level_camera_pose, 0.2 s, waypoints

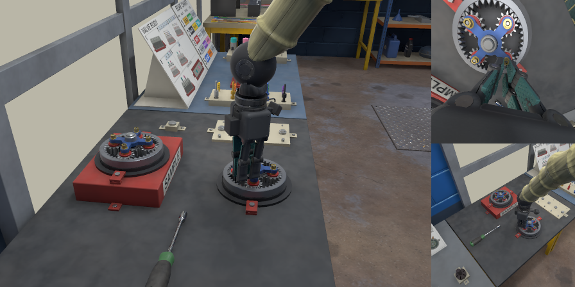R 66 437 697, -2 100 -1, 36 -1 -93, 9. Base. Camera 509, 0 47 88, 100 0 0
R517609424498600499536499407009 B500500500

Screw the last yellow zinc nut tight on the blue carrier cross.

R517609427499600500485500401000
